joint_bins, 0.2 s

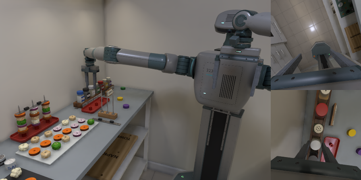R joints 102 45 91 68 -102 -84 50, 248 -891 107, 0 0 -100, -30 95 0, 52. L joints 116 29 -70 129 -52 99 -73, 349 94 329, 0 0 -100, 0 -100 0, 128. Torso joints 703. Base. Camera 1161 208 563, -76 -56 -32, -60 80 2

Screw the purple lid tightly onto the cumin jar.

136 123 120 134 123 125 117 104 128 128 128 129 128 128 128 255 129 128 128 128
